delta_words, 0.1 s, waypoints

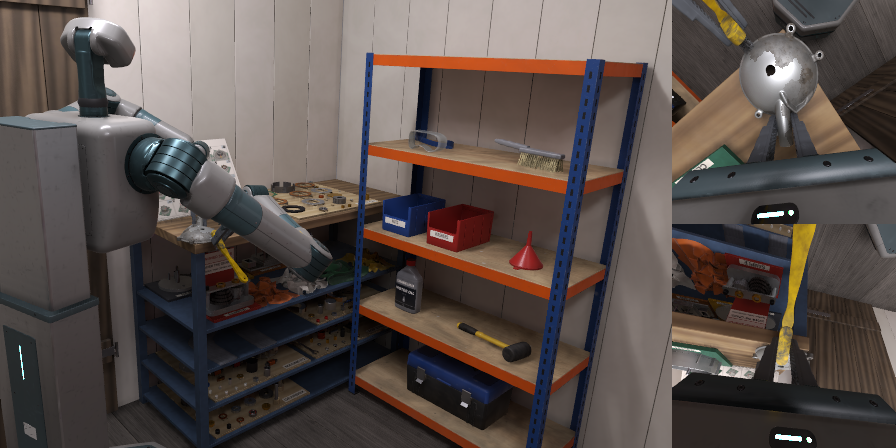R -367 593 1806, -53 70 47, -66 0 -75, 21. L -462 584 1941, -1 100 0, -97 -1 -26, 26. Base. Camera 1470, 1 28 96, 100 -4 0

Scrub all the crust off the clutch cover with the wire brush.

R left 25 up 29 away 21 tipaway 0 close 21 L left 5 near 3 ccw 6 tipright 1 close 25 B500500500
